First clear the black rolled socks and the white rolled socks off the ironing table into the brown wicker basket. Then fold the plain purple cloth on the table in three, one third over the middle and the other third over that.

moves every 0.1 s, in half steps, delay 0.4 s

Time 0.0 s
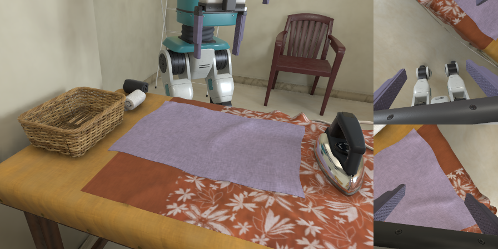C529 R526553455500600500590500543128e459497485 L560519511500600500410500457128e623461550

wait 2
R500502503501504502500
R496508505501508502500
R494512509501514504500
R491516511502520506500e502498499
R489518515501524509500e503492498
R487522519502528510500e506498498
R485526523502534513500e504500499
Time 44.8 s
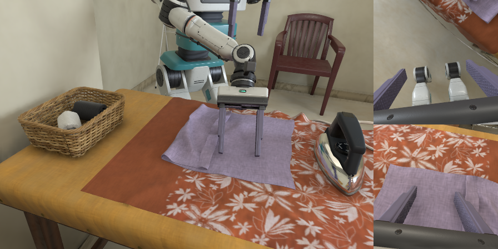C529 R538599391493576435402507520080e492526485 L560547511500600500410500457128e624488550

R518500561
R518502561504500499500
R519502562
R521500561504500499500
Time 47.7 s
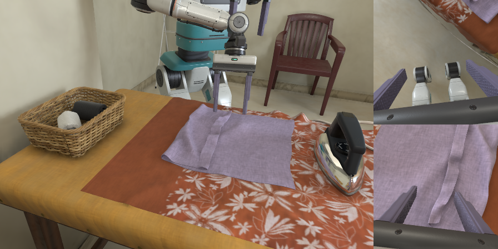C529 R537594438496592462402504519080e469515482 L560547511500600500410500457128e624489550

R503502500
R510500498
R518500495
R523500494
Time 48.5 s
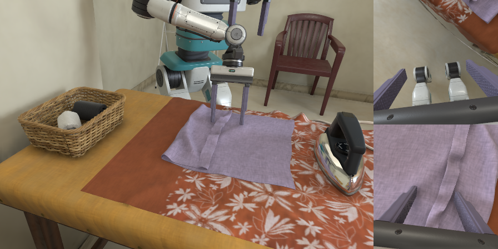C529 R538601436496592462402503519080e471519483 L560547511500600500410500457128e623489550

R523498494
R523494494
R520490493
R523488491
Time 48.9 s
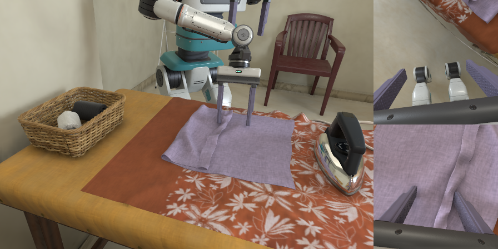C529 R542601435495593462402503520080e476520482 L560547511500600500410500457128e623489550

R529488489
R536492489
R538492488
R530472491
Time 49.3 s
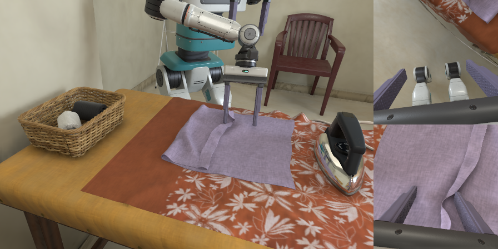C529 R547600434495593462402503519080e481520483 L560547511500600500410500457128e623489550

R518454495
R508466497
hold
hold
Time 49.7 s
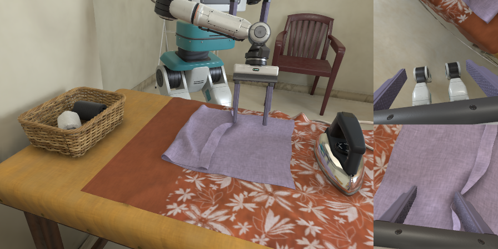C529 R555598431495593462402503520080e489520484 L560547511500600500410500457128e623489550

hold
hold
hold
hold
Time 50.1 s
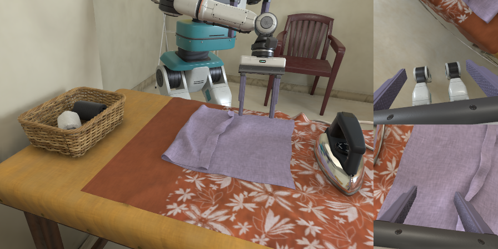C529 R557592430496593462402503519080e491517484 L560547511500600500410500457128e623489550

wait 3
R474492536e458484493
R448488571e423474488
R436502569
R442524553
R466542531
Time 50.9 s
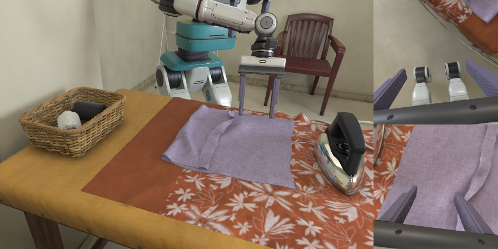C529 R557592430496592462402503519080e491517484 L560547511500600500410500457128e624489550

R494548512
R516536498
R529518492
R535506490
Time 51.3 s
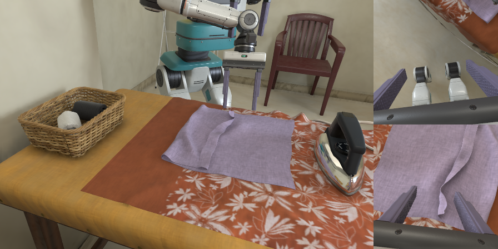C529 R545592444496592461402504519080e475515482 L560547511500600500410500457128e624489550

R536502489
R536500489
R532500487
R525502483
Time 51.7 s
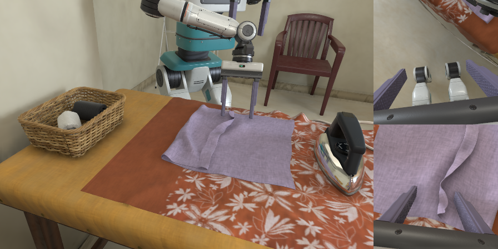C529 R547600444496592462402503520080e479519482 L560547511500600500410500457128e623489550

R517502478
R505500472
R491500467
R483500465
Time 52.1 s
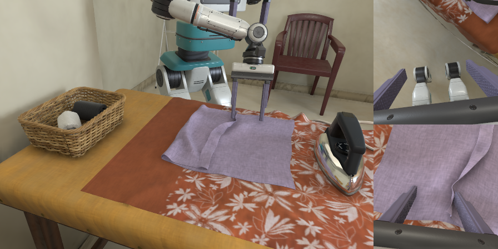C529 R555600442495593462402503520080e487520483 L560547511500600500410500457128e623489550

R482500464
R483500463
R482500461497500500500
R481500462
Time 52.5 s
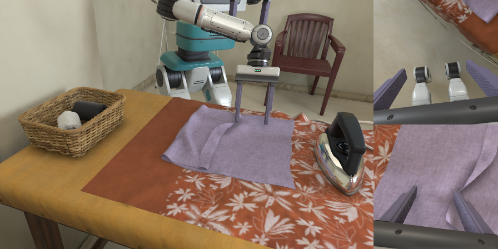C529 R556601436495593462402503520080e490521484 L560547511500600500410500457128e623489550

R481500462497500500500
R481500462
R482500461497500500500
R481500459496500501500
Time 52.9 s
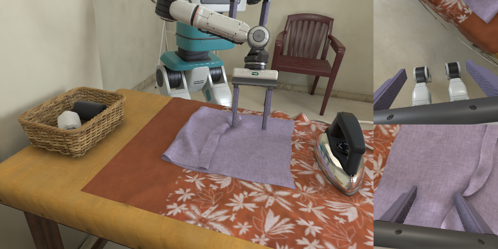C529 R552601427496592462402503520080e489521484 L560547511500600500410500457128e624489550

R481500459
R482498461496500501500
R482498461494500502500
R483500458494500502500
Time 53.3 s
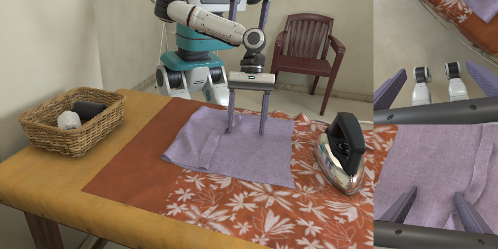C529 R548601419496592460402504520080e488522484 L560547511500600500410500457128e624489550

R483500458493500500500
R484500460491500501500
R484500460492500503500
R484498460493500500500
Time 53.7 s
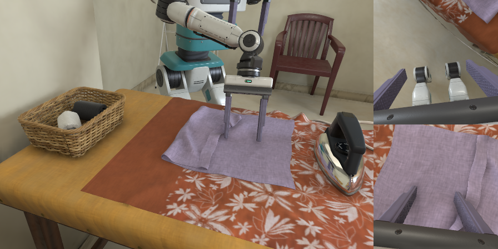C529 R544600410495590457402504519080e490523484 L560547511500600500410500457128e624489550

R482498461493502500500
R490500475
hold
hold
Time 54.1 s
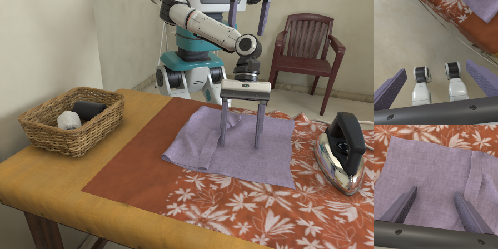C529 R540601401494588453402503519080e493524485 L560547511500600500410500457128e624489550

hold
R500466503
R497440510500498500500
R481454528
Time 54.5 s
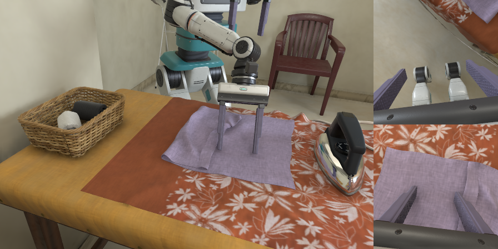C529 R538600395493587450402504520080e496525486 L560547511500600500410500457128e623489550

R464486550501496502500
R455504558
R453510562502496499500e411486499
R466526549e441494503
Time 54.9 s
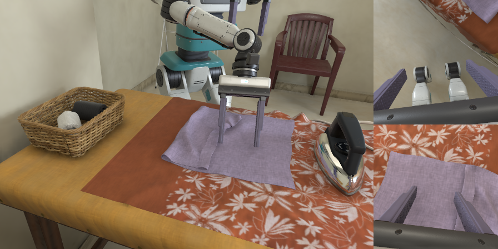C529 R538594396494586450402504519080e491521484 L560547511500600500410500457128e624489550

R486540522
R501544504
R504530499
R503514500
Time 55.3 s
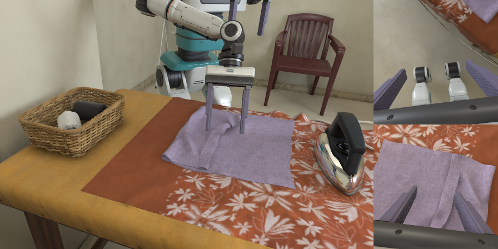C529 R530592407494586450401503517080e471517482 L560547511500600500410500457128e624488550

hold
R507500495
R519500492
R526500492
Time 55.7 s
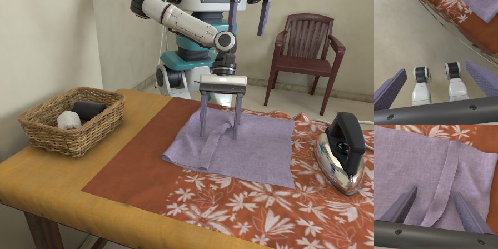C529 R527600411495587450401504516080e470520483 L560547511500600500410500457128e624488550

R529500492
R527500490
R527498490
R527496490500498500500
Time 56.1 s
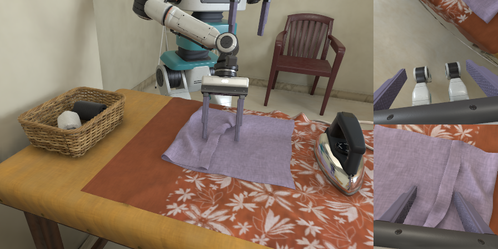C529 R529601410495587450401504516080e472520483 L560547511500600500410500457128e624488550

R526494492
R524492493
R526492492
R529496489
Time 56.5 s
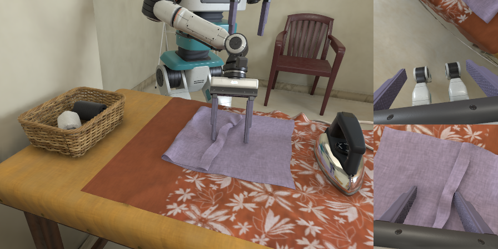C529 R535601409495587451401504516080e479521483 L560547511500600500410500457128e624488550

R529504489
R529502489
R529494489
R523472491
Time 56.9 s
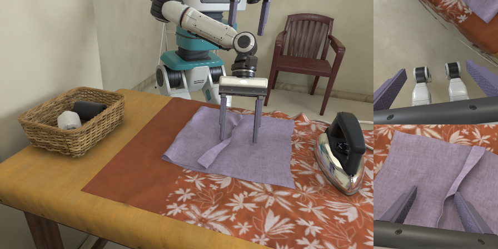C529 R541599407495587451401503515080e486522483 L560547511500600500410500457128e624488550

R514448495
R506450498
R500478500
hold
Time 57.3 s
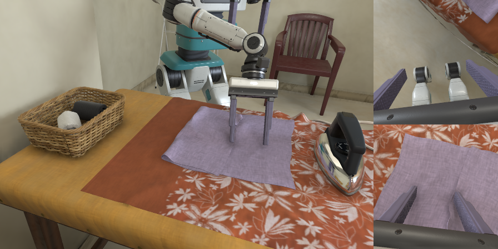C529 R548599404495587451401503516080e496523486 L560547511500600500410500457128e624488550

hold
R503496505 L504500502
R527484532 L522500511
R554474562 L542500522
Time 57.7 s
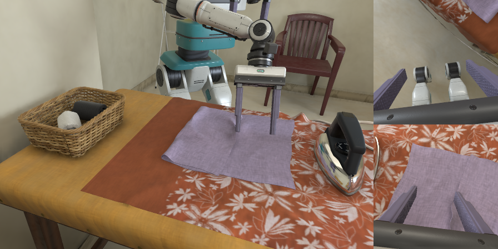C529 R550591404495587451401504515080e497519485 L560547511500600500410500457128e624488550

R567476578501496502500 L549500524
R568488579504490502500 L545500522
R568498579507488503500 L544500520
R570502582507486503500 L544500520
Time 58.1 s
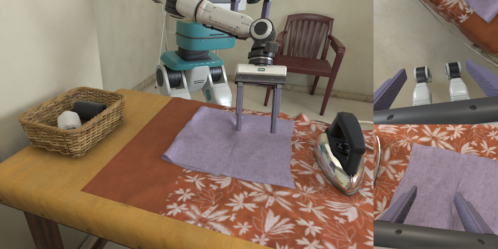C529 R551590405495587451401504516080e497518485 L561547511500600500410500457128e626488551

R570504582507486503500 L542500522
R569504581506486501500 L541500520
R569504581506486501500 L541500520
R563502575507488503500 L537500518
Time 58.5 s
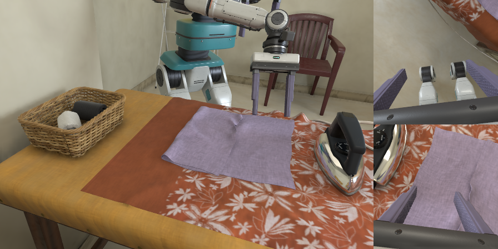C529 R567586424497588452400502510080e501515486 L572547517500600500410500457128e635490557

R539502548506492501500 L522500511
L508500504
hold
hold
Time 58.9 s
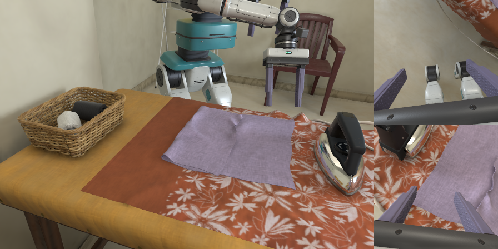C529 R583587442501590456400500499080e510515490 L581547522500600500410500457128e642492565

R502524479497504500463
R504550460497506500500
R505560465497504500500
R501556477497502500500
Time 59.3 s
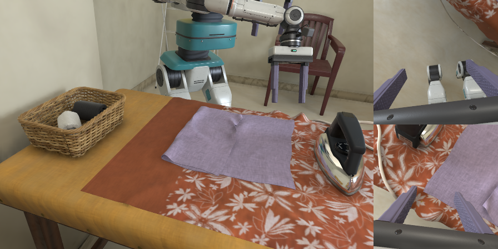C529 R588587448502591458400500495080e513516492 L584547523500600500410500457128e644492567

R501542487 L500500500
R501524494
R500510500
hold
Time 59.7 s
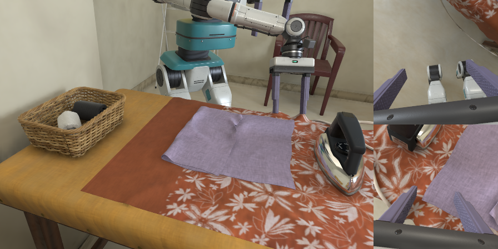C529 R588596442501590457400500498070e518521495 L584547523500600500410500457128e644492567

hold
hold
R500504500
R500506500
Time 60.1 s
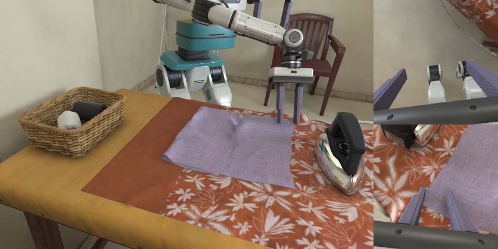C529 R588602441501590456400500498043e519525497 L584547523500600500410500457128e644492567

hold
R500508500500500500492
R503508500
R504508502501500502490
R507508503
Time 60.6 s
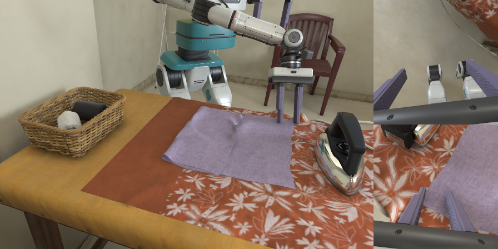C529 R588602441501590456400500498043e519525497 L584547523500600500410500457128e644492567

R508508501
R507510500500502500490
R510508500502500499490
R508508501503500500490
R510508503500500500490
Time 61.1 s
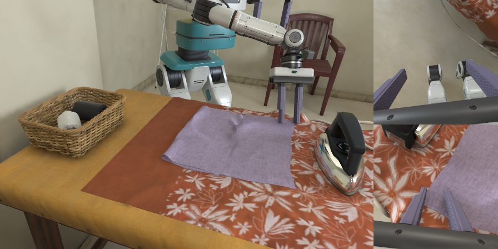C529 R589602441501590456400500498033e521525498 L584547523500600500410500457128e644492567

R510508503500500500495
R511508502502500499494
R511508502
R511508502500500500495
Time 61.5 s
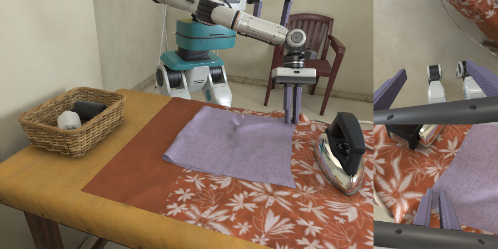C529 R591602441501590456400500499014e524525500 L584547523500600500410500457128e644492567

hold
hold
hold
R500484503502498499540
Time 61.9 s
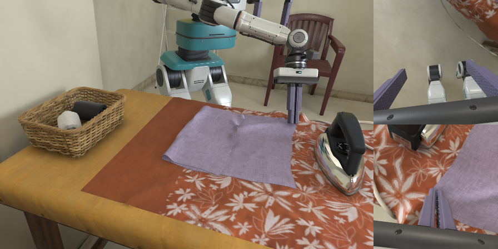C529 R592602441500590456400500499005e526526502 L584547523500600500410500457128e644492567

R496464508503498498540
R485452510502500499540
R480454517502500499540
R486470512502500499540
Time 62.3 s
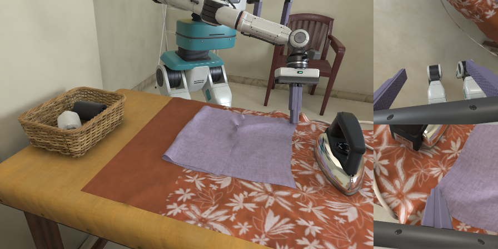C529 R593602441500589455400499499000e528526503 L584547523500600500410500457128e644492567

R495490503503500500525
hold
R500502500500500500500
R500500500
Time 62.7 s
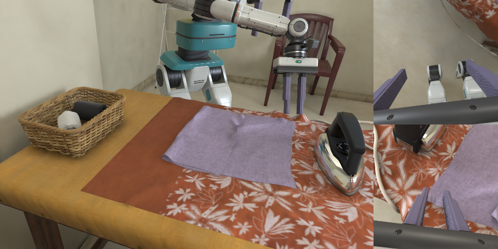C529 R591593443501590456400501498040e519520496 L584547523500600500410500457128e644492567

hold
hold
hold
R490520490
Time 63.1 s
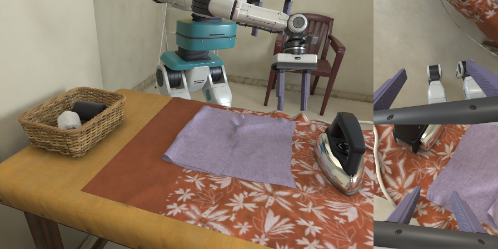C529 R590592444501590457400501498065e518519495 L584547523500600500410500457128e644492567

R483538483503498500500
R486544483
R493538490
R499528498
R500518500
